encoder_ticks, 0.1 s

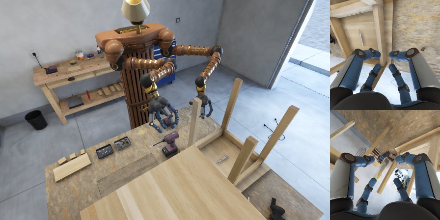R joints -50 93 76 107 122 81 31, 847 -222 517, 69 5 -72, -5 100 2, 88, tips 0 -53 178, 54 0 178, 0 54 178, -54 0 179. L joints 51 94 -100 116 -110 70 -67, 710 206 272, 35 -3 -94, -69 -69 -23, 41, tips 0 31 178, 30 0 179, 1 -30 178, -30 0 178. Torso joints 517. Camera 1406 -569 1225, -64 38 -66, 52 85 -2
1475,3103,2908,3265,3432,2969,2404,88,0,-53,178,54,0,178,0,54,178,-54,0,179,2626,3113,912,3364,798,2844,1283,41,0,31,178,30,0,179,1,-30,178,-30,0,178,517

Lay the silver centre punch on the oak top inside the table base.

done
